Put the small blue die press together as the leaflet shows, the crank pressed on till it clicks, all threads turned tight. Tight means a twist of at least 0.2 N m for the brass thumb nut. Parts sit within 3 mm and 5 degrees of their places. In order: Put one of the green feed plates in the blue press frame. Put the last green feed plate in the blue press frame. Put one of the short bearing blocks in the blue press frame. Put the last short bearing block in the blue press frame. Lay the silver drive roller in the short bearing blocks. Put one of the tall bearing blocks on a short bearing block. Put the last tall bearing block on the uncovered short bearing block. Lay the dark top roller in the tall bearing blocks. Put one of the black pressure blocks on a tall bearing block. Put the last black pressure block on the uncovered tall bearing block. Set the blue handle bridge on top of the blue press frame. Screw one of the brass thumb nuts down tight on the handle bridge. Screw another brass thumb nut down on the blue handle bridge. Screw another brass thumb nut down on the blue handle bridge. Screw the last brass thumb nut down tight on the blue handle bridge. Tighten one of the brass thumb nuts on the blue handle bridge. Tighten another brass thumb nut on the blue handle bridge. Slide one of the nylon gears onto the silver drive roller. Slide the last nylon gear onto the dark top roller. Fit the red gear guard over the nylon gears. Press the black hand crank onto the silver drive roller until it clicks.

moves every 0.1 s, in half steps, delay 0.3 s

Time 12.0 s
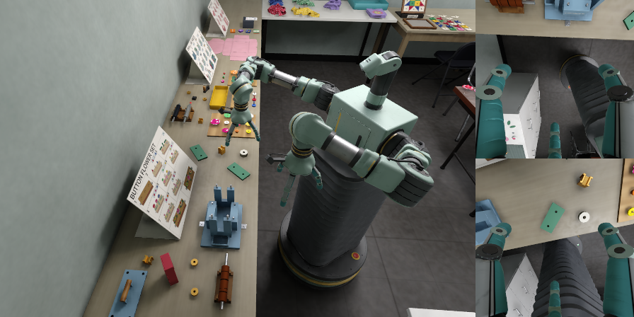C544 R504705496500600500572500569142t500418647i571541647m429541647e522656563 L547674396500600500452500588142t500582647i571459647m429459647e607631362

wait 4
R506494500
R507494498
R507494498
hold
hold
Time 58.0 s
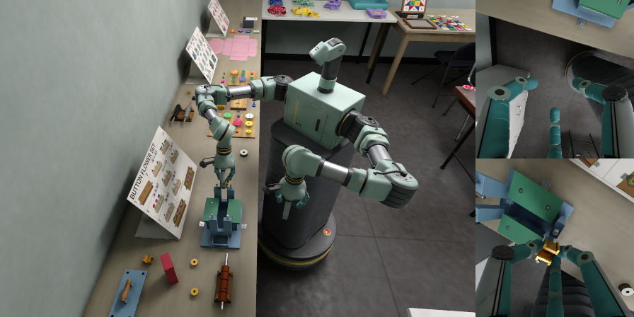C544 R487723442499598483507517598012t500471646i505504646m495504645e466668519 L546704397500600500434500575063t500540646i534480647m466480647e613652376

hold
R502498504
hold
hold
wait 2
R500496503
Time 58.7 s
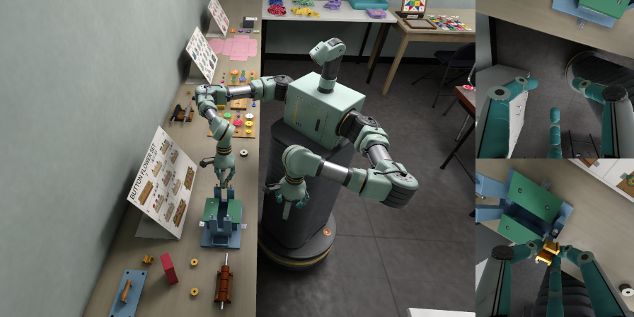C544 R487723442498598482507518598012t500471646i505504646m495504645e466668520 L546704397500600500434500575063t500540646i534480647m466480647e613652376

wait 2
R500498503494504492500
R499500502486508485500
R497502503481510479500
R496502505480512477500
R498500506483510480500
R499500504485508484500
R502502501
R502506501495504496500
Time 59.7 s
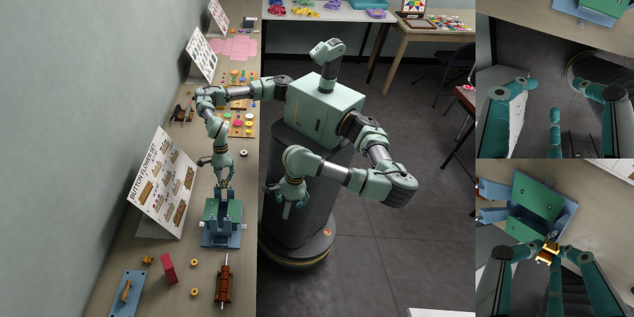C544 R486723442509596472516526595012t500471646i505504646m495504645e464676527 L546704397500600500434500575063t500540646i534480647m466480647e613652376

R502506501
R502506501
R501502498
R501500496
R501500496503500500500
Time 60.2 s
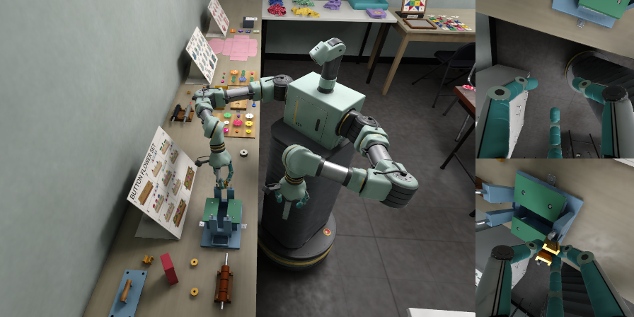C544 R486725442513593467521530593012t500471646i505504646m495504645e464679530 L546704397500600500434500575063t500540646i534480647m466480647e613652376

R500502497506500500500i467479466
R500504497517500499500
R501504496524498500500
R503506497525500498500
R503508497520500499500
